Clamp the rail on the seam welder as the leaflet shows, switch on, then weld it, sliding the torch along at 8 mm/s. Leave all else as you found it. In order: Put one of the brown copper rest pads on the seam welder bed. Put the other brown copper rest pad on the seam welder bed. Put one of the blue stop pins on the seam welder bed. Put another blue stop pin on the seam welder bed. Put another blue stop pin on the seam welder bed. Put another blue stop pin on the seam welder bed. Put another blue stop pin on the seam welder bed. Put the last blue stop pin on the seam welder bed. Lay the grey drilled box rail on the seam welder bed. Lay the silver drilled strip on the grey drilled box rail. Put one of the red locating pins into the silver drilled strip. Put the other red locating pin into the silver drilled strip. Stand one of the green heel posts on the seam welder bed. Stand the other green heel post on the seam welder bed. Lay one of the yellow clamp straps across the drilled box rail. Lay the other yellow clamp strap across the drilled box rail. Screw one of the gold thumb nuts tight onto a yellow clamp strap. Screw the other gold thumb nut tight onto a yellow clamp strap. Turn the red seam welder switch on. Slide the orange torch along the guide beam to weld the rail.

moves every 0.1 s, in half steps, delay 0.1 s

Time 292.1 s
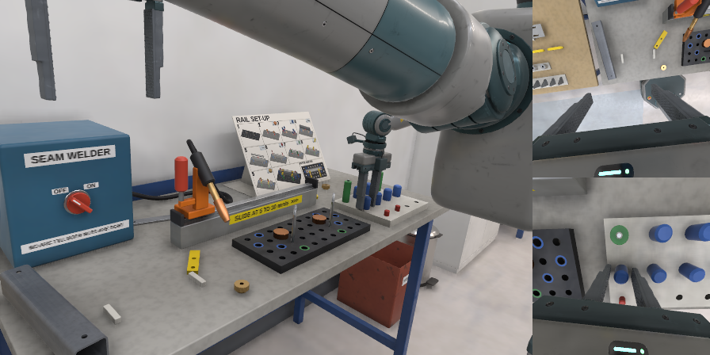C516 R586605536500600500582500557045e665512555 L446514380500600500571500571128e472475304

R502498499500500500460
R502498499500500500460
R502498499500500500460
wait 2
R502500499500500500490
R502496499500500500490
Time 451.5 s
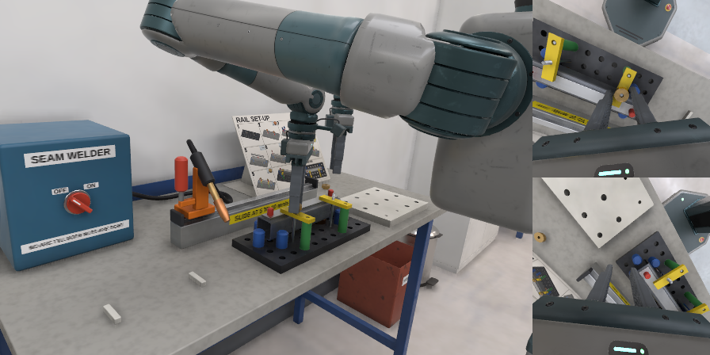C516 R557575530500600500499500400038e636497558 L522584469500600500487500401039e463484417

L501498497500354500500
L501498497500354500500e496504497
L501498497500354500500
L501498497500356500500e501502502
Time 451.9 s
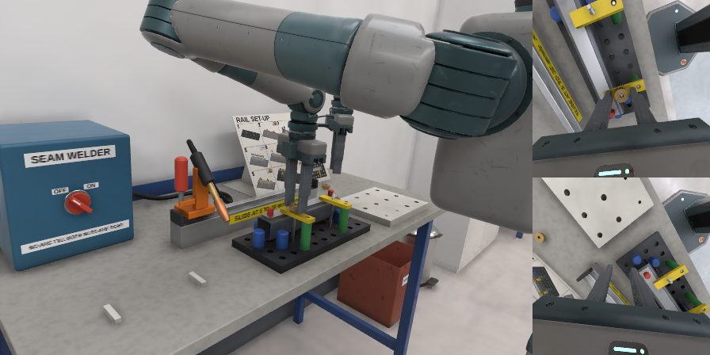C516 R557575530500600500499500400038e636497558 L522584469500600500572500431039e463485417

L501498497500356500500
L501500497500356500500e497504499
L499500498502354499500
L499500498502354499500e499502498
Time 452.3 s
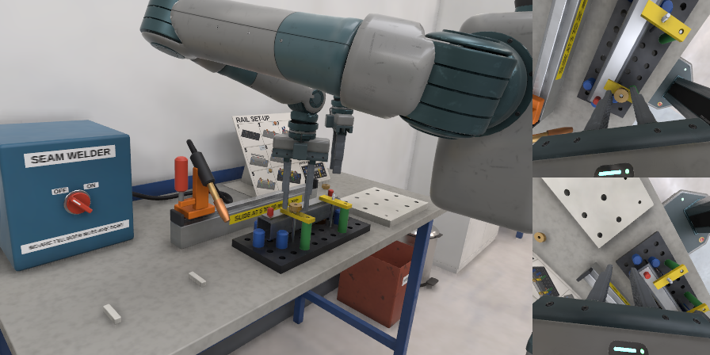C516 R557575530500600500499500400038e636497558 L522584469500600500600500495039e463485417

L500498496500354500500
L500498496500356500500
L501498497499356498500
L501498497502356499500e500506500
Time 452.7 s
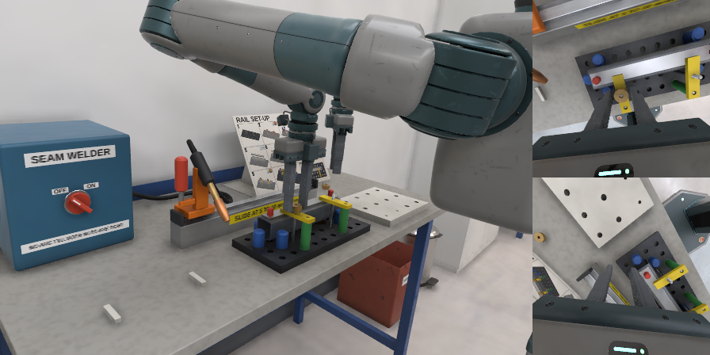C516 R557575530500600500499500400038e636497558 L522584469500600500571500571039e463485417

L501500497502354499500
L501498497500362500500
L501500497500400500500e497504499
hold
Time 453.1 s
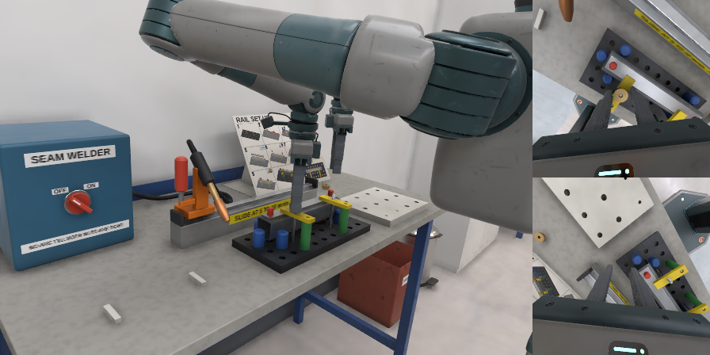C516 R557575530500600500499500400038e636497558 L522584469500600500496500600039e462486417

hold
hold
hold
L501498497500500500500
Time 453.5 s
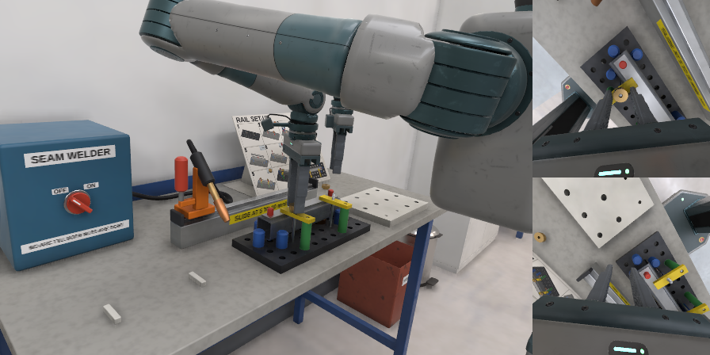C516 R557575530500600500499500400038e636497558 L522584469500600500473500596039e462486417

L500498496500500500461
hold
L499496498502524499500
L498496496500568500500
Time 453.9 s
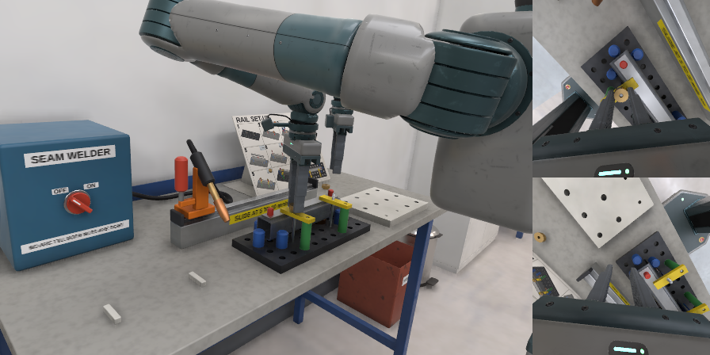C516 R557575530500600500499500400038e636497558 L522584469500600500473500596029e462486417

L499496498500610500500e499496498
L499496498500634500500
L499496498500644500500
L499496498500646500500e500496500
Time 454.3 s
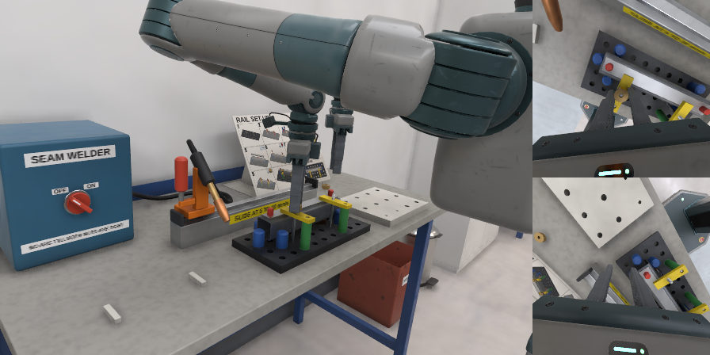C516 R557575530500600500499500400038e636497558 L522584469500600500531500595029e462486417

L499496498500646500500
L499498498500644500500
L499498498501644502500e500496500
L499498498503644501500
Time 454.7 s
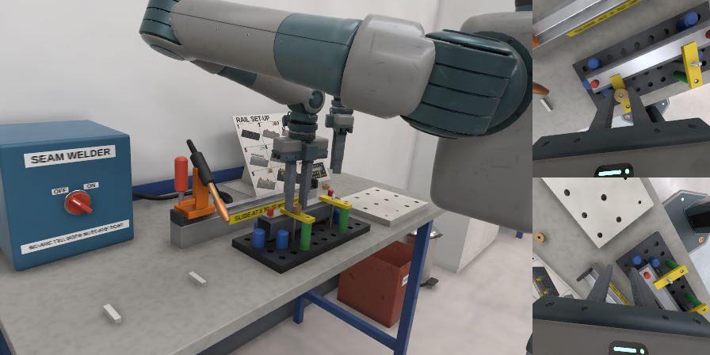C516 R557575530500600500499500400038e636497558 L522584469500600500595500531029e462486417

L499498498500646500500
L499498498500646500500e500496500
L499498498500646500500
L499498498500646500500
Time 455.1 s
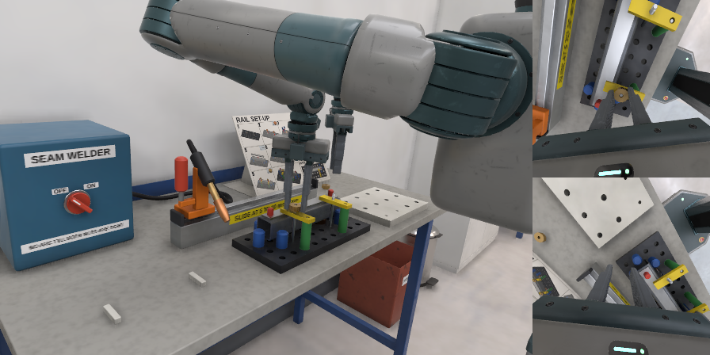C516 R557575530500600500499500400038e636497558 L522584469500600500587500451029e463485417

L499498498500646500500e500496500
L499498498500646500500
L499498498500646500500
L499498498500644500500e500498500
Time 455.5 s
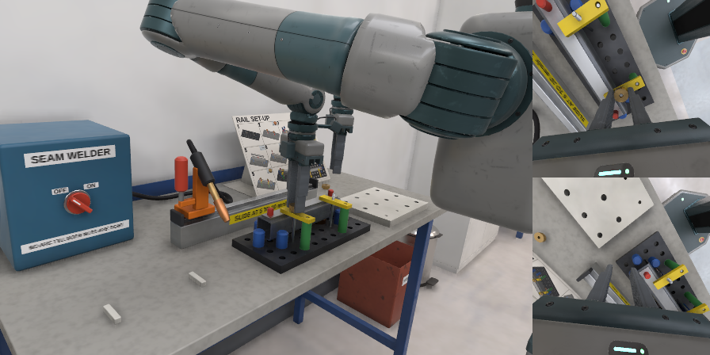C516 R557575530500600500499500400038e636497558 L522584469500600500532500405029e463485417

L499498498500644500500
L499498498500644500500
L499498498500646500500e500496500
L499498498500646500500
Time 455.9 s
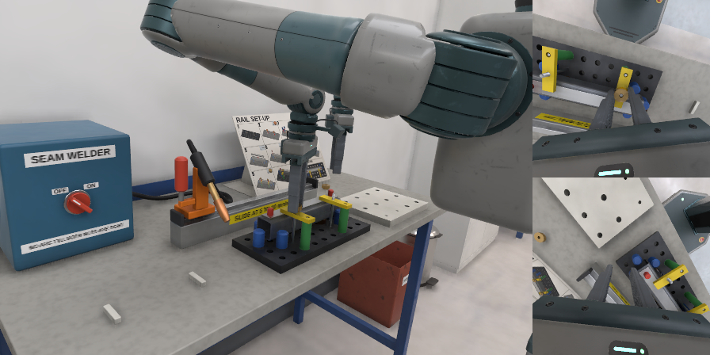C516 R557575530500600500499500400038e636497558 L522584469500600500444500417029e463484417

L499498498500646500500
L499498498500646500500e500498500
L499498498502646499500
L498498496500646500500
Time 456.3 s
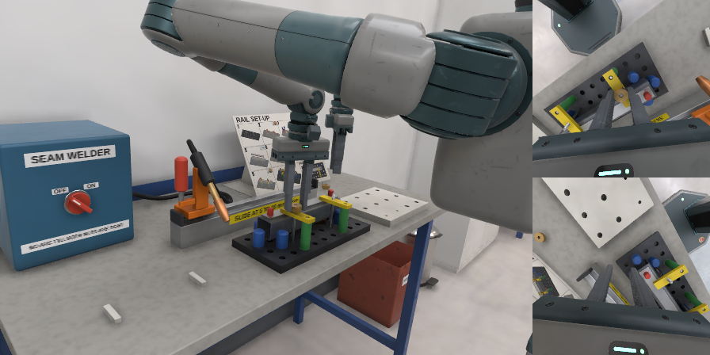C516 R557575530500600500499500400038e636497558 L522584469500600500403500476029e463484417

L498498496500646500500e499494498
L498498496500644500500
L499498498500620500500
L499498498500576500500
